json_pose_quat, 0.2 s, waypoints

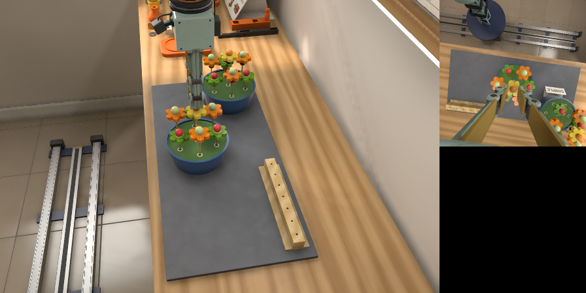R 610 426 1038, 0 0 -100, 0 100 0, 30. Camera 534 -356 1648, 12 69 -71, 99 -17 1
{"arm": {"position": [0.610, 0.426, 1.038], "rotation": [0.000, -0.001, 1.000, 0.000], "gripper": 0.030}}

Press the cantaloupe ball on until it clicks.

{"arm": {"position": [0.610, 0.427, 1.037], "rotation": [0.000, -0.001, 1.000, -0.002]}}
